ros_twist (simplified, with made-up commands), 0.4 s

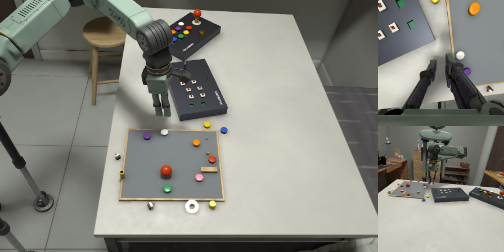R 702 -27 69, 10 -3 -99, -26 -97 0, 19. Camera 649 -707 789, 13 64 -76, 99 -11 7

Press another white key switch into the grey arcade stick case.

twist: {linear: {x: -0.158, y: -0.119, z: -0.025}, angular: {x: -0.07, y: -0.15, z: -0.69}}
gripper: {position: 0.019}
